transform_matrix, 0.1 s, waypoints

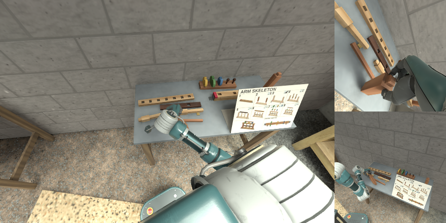R 425 -254 162, -13 -48 -87, 97 -26 0, 19, tips 15 22 125, 15 68 126, 6 44 69, -10 41 61, -22 40 55. Base. Head -27 56. Camera 115 -36 787, 50 -25 -83, -45 -89 0
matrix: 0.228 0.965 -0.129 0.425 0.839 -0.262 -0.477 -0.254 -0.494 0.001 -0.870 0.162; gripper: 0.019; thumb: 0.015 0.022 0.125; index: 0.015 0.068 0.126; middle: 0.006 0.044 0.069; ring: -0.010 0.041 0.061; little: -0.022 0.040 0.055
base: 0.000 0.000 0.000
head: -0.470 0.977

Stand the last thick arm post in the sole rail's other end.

matrix: 0.236 0.965 -0.117 0.418 0.863 -0.263 -0.431 -0.262 -0.447 0.000 -0.895 0.186; gripper: 0.005; thumb: 0.015 0.028 0.124; index: 0.015 0.063 0.124; ring: -0.010 0.041 0.060; little: -0.021 0.040 0.055
base: 0.001 -0.001 0.000
head: -0.474 0.976
